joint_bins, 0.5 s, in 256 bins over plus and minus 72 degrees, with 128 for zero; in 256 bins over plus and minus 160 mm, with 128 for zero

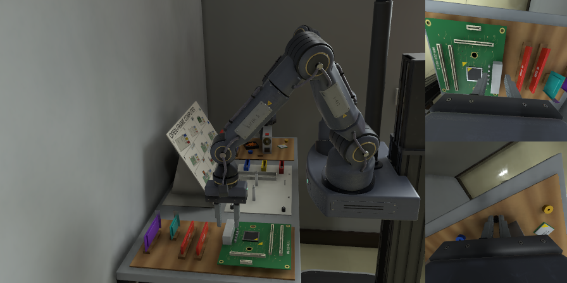R joints 53 33 12 100 -33 39 -87, 357 -498 16, 0 1 -100, -92 38 0, 11. L joints 21 27 -2 106 -26 42 -95, 411 370 76, -1 0 -100, 100 -1 -1, 38. Torso joints 500. Base. Camera 257 1326 679, 18 -92 -35, -98 -17 -5

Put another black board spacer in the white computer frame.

129 117 132 128 134 139 124 0 128 128 128 128 128 128 128 88 128 128 128 128
